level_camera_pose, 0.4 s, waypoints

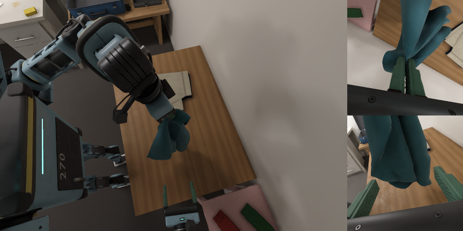R 20 673 -41, -11 31 94, 99 1 11, 91. L -10 430 166, 34 94 -7, -45 23 86, 4. Base. Camera 1763, 0 94 35, 100 0 0
R505668240489531594599501511091 L497608291534594493455523586004 B500500500

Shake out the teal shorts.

L497607291534594493455523586000
